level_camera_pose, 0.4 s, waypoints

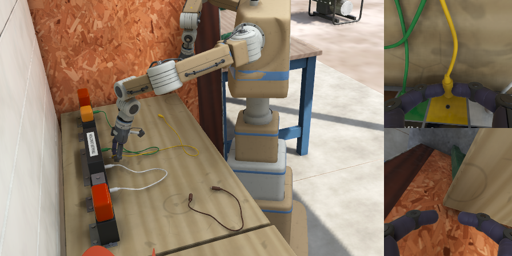R -88 713 1852, -19 95 24, -79 0 -61, 24, tips 0 -20 130, 0 20 130. L -349 802 1275, -36 93 -1, 29 10 -95, 7, tips 0 12 130, 0 -11 130. Base. Camera 1631, -3 48 88, 100 6 0
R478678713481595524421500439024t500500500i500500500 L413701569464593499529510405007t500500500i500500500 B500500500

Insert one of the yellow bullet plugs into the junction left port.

L412701569464593499529510405000t500492496i500513493
